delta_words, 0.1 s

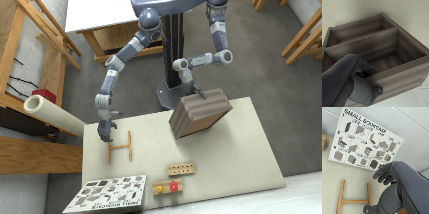R -363 957 251, 6 100 -4, -29 -2 -96, 62, tips 14 8 124, 21 86 126, 4 85 126, -12 86 122, -28 87 109. L 176 898 437, 71 12 -69, 25 -96 9, 8, tips 15 -32 124, 21 -55 125, 5 -55 125, -12 -56 121, -28 -55 110. Base. Camera 2031, -7 91 40, 100 8 0

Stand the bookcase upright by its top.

R up 1 away 1 tipaway 0t500500501i500500500m500500500r500500500 L left 26 down 3 near 9 tipaway 1 tipright 4 close 8t506451469i497529483m501516491r500503499l504505498 B500500500
